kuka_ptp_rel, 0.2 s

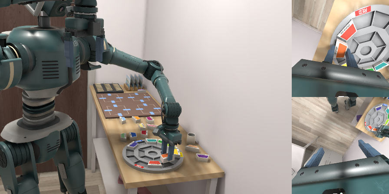R joints 137 33 -97 106 -47 98 -107, 336 -105 503, 0 0 -100, 0 100 0, 110. L joints 61 51 -86 94 -109 73 -70, 450 270 60, 0 -1 -100, -91 42 0, 33. Torso joints 487. Base. Camera 940 -722 683, -50 81 -32, 83 55 7

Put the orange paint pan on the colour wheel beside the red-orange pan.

L: PTP_REL {A1 -0.38, A2 -0.57, A3 -0.14, A4 -0.88, A5 -0.25, A6 -0.50, A7 -0.18}
L: GRIP(28.5)
